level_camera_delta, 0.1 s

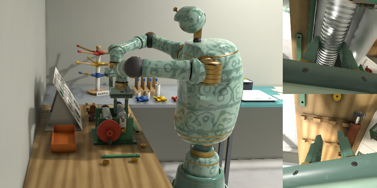R -128 512 2119, -1 100 0, -84 -1 -55, 32. L -79 570 1880, -1 100 0, -98 0 -18, 41. Base. Camera 708, 1 25 97, 100 -5 0

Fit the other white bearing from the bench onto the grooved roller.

R500500500 L501503500500500500486 B500500500
